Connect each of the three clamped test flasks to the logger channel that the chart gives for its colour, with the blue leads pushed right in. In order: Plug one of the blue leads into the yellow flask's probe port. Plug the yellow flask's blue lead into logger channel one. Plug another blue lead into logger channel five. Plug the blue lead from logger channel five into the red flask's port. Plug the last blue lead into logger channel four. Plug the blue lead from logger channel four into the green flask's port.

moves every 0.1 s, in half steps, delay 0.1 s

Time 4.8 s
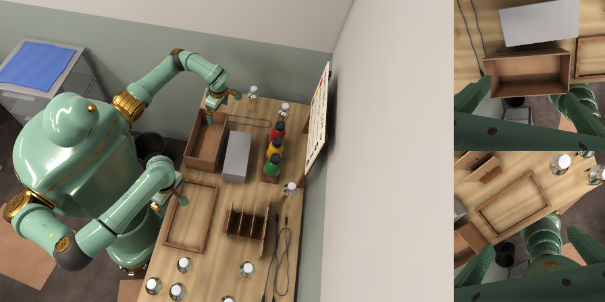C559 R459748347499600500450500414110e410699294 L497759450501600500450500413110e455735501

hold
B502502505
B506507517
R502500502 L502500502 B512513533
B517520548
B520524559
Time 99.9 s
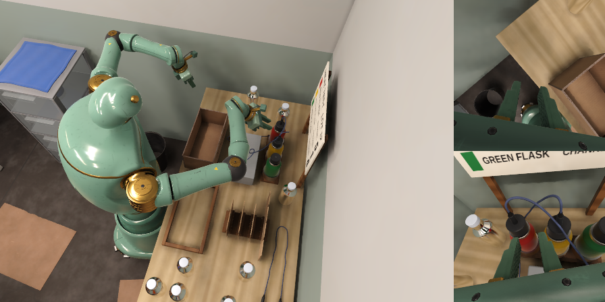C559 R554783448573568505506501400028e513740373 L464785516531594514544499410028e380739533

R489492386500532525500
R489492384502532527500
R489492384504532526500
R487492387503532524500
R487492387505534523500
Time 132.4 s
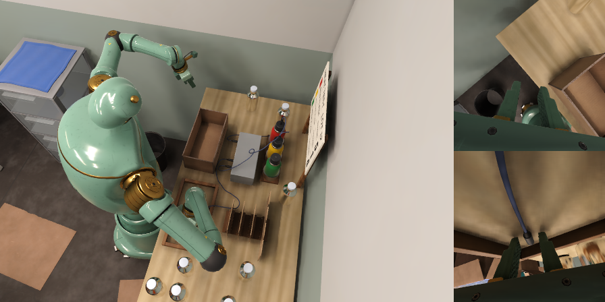C559 R455835340463577447582500443029e495766304 L464785516531594514544499410028e380739533

hold
hold
hold
R501498502
R507486510503502497500
R517470520507504496500
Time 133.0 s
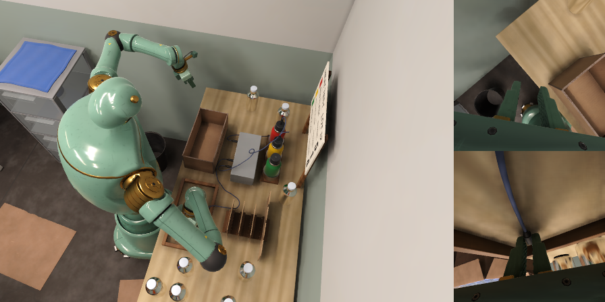C559 R455835340463577447582500443010e495766304 L464785516531594514544499410028e380739533

R529450533510506493500
R540434546513510489500
R547426556515510489500
R551422562517512486500
R554424565516512484500
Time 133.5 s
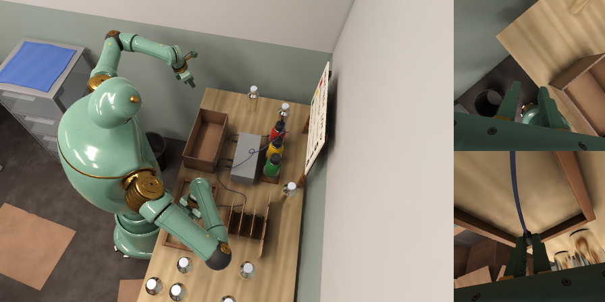C559 R464821350467585458578500438010e500758305 L464785516531594514544499410028e380739533

R557426568518514484500
R562432571520514483500
R565434574521516481500e519470521
R570440576522516476500
R573444578523518474500
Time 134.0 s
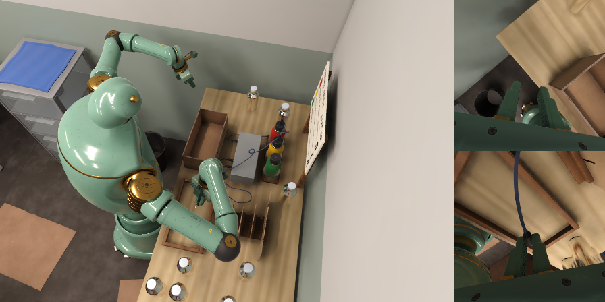C559 R480802368477595477570500428010e506747310 L464785516531594514544499410028e380739533

R574452575523518474500
R575456573523518472500
R573462565523518472500
R574464563522518470500
R574468556519518469500e510502524
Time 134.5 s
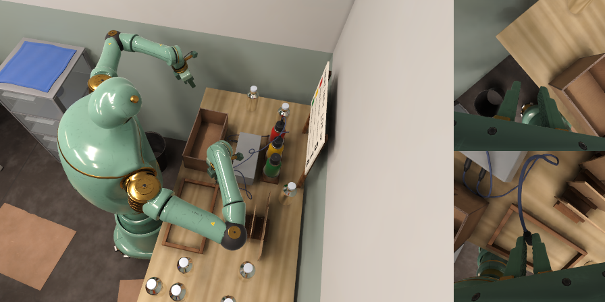C559 R500790388499600499557500418010e511741317 L464785516531594514544499410028e380739533

R573474551518518469500
R571478547518518469500
R570478543517518467500
R571480540516518465500
R573484538514518466500
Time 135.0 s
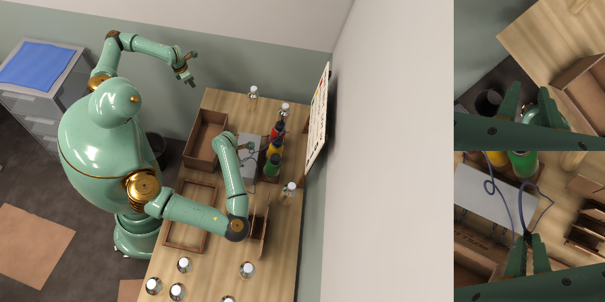C559 R519783401527596512542500409010e513742323 L464785516531594514544499410028e380739533

R576488535514518466500
R582490533512520465500
R583494530511518463500
R587500529509518463500
R587506523508516466500
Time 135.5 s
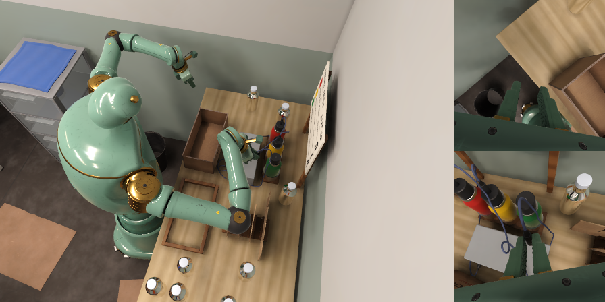C559 R540780411557581515526500403010e514746331 L464785516531594514544499410028e380739533

R582510520506514471500
R565510513505512477500
R542508508503508484500
R521504502
R506502498499500496500
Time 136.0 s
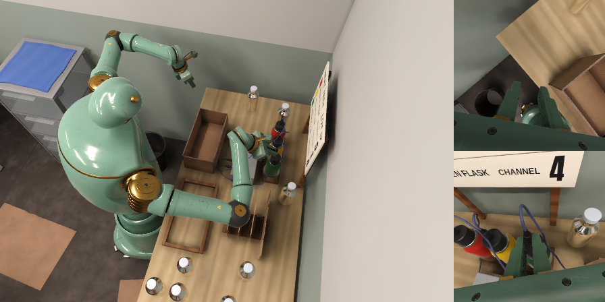C559 R559782416575565511514500401010e514751337 L464785516531594514544499410028e380739533

R499500498499500498500
hold
R498502501
R498510501
R498518501
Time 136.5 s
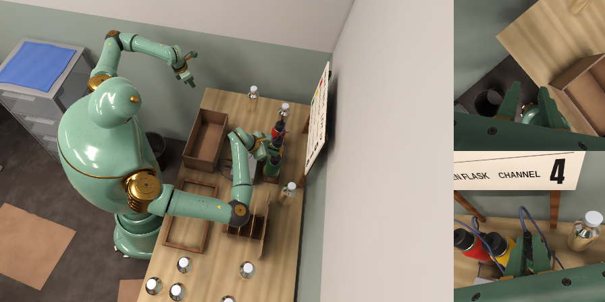C559 R560783416576564510514500401010e514752338 L464785516531594514544499410028e380739533

R498520501
R498518501
R498518501
R497524499
R500534500
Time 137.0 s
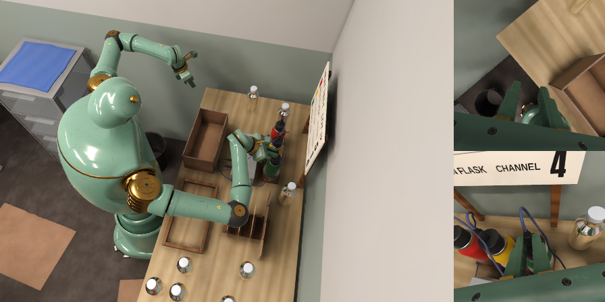C559 R559786416577563511514500401010e514754338 L464785516531594514544499410028e380739533

R500542500
R499542498
R497532499
R497514499
R496502499
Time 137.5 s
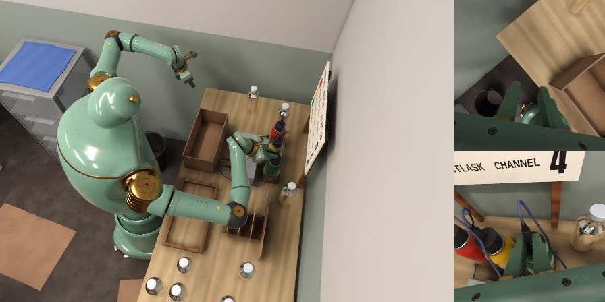C559 R560789416578561511514500401011e513756337 L464786516531594514544499410028e380739533

hold
hold
R497500499
hold
hold
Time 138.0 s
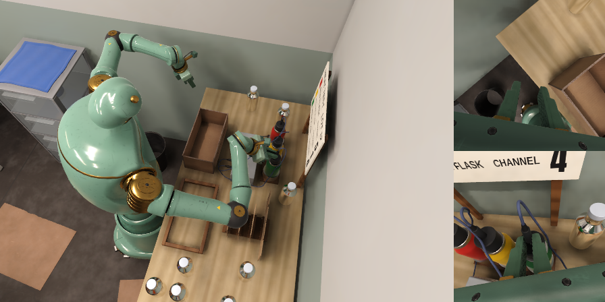C559 R559789416577563511514500401011e513755338 L464785516531594514544499410028e380739533

R498498501500500500500
R498494501501500497500
R500492500501500491500
R503494497503500484500
R503500497502500480500
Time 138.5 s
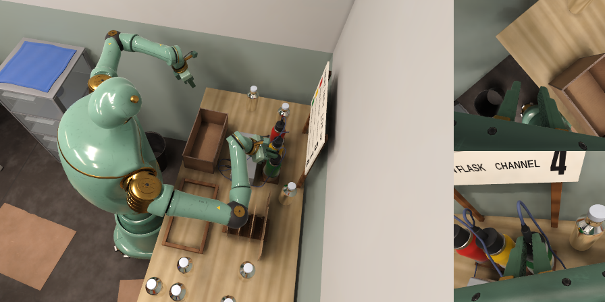C559 R559788416579560511514500401011e513755337 L464785516531594514544499410028e380739533

R502502499503500482500
R502502499503500489500
R500504500
R499506498
R499508498
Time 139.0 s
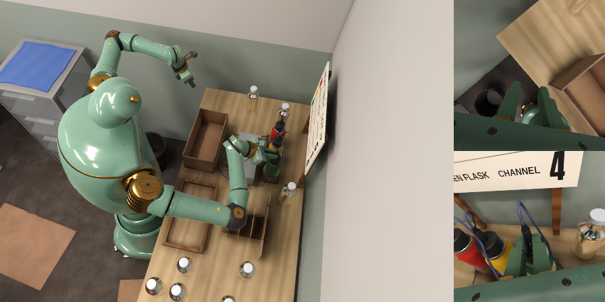C559 R560789416585552512514501401011e512758336 L464785516531594514544499410028e380739533

hold
hold
R500500500
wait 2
R500504500
R500506500
R502506499
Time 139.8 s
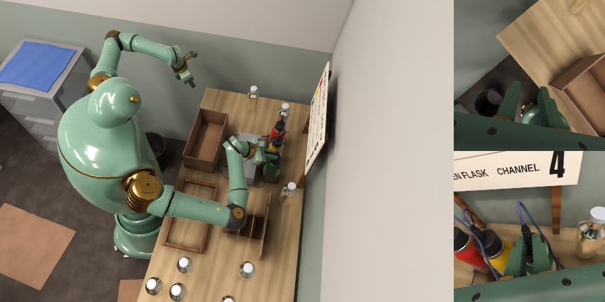C559 R560790416585552512514501401011e512758337 L464785516531594514544499410028e380739533

R502506499
hold
R502504499498500501514
R500502500498500501509
R500500500500500500500
